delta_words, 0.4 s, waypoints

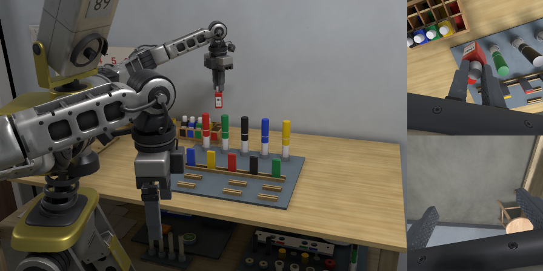R -86 397 629, 0 100 0, 6 0 100, 110. L 40 461 1572, 0 100 -1, 62 -1 -79, 18. Base. Camera 1524, -1 38 92, 100 4 0

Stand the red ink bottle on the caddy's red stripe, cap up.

R right 0 L left 13 down 92 away 53 cw 12 tipright 1 close 8 B500500500
